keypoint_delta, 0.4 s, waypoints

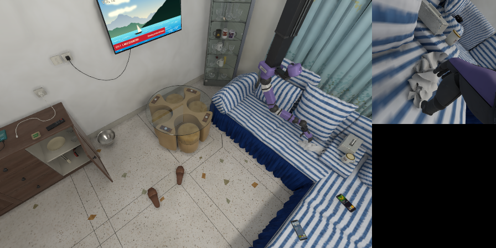R 1373 1703 1121, 3 100 -2, 78 -4 -62, 77, tips 15 1 122, 21 94 121, 4 94 122, -13 95 120, -28 94 102. Base. Camera 2237, 0 79 62, 100 0 0

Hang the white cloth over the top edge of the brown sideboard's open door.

R491580506502502497508496491t500500500i500500500m500500500r500500500l500500500 B500500500
